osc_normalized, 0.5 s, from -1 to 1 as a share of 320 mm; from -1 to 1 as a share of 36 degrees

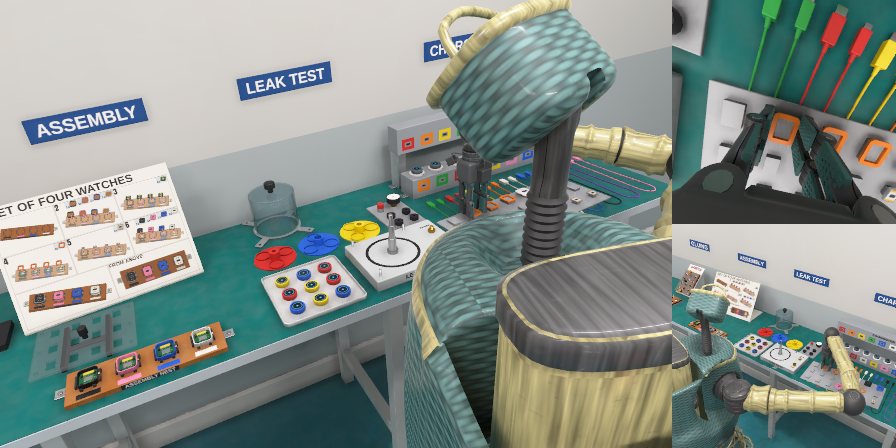R 726 -200 813, 1 -1 -100, 33 -94 1, 33. Base. Camera -403 281 1459, 87 -7 -49, -14 -98 -11

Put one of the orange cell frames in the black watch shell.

[-0.004, 0.039, 0.044, 0.001, 0.000, -0.028, 0.48, 0.000, 0.000, 0.000]
